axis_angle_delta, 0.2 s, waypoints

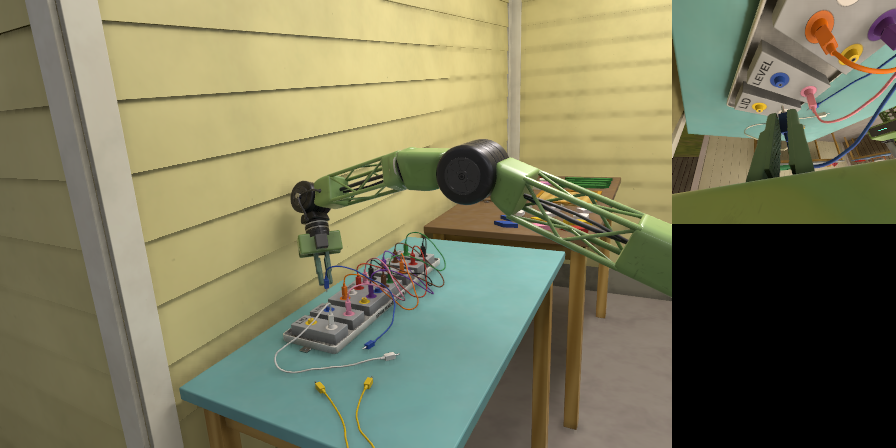R 1055 21 924, -37 38 -85, -70 -71 -2, 11. Base. Camera 357 969 1400, 55 -80 -26, -83 -55 -8

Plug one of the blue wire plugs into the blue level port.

position: -0.1 0.1 -2.8; rotation: -0.02 1.00 0.00 2.0; gripper: 0.0
base: 0.0 0.0 0.0
